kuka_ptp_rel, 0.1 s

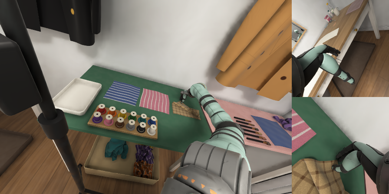R joints -20 64 47 67 74 -64 40, 260 -824 13, 0 -1 -100, 45 -89 1, 21, tips 13 17 104, 18 52 107, 3 48 105. L joints 90 63 -56 94 87 -97 90, 666 220 168, 0 0 -100, -99 -16 0, 81, tips 13 10 103, 18 -89 104, 3 -89 105. Torso joints 112. Base. Head -55 30. Camera 210 -75 499, 31 -71 -63, -78 -57 26

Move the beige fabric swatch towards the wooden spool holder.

R: GRIP(3.3)
R: SET_index({index_x 0.1, index_y -2.2, index_z 0.3})
R: SET_middle({middle_x 0.0, middle_y -1.4, middle_z 0.0})
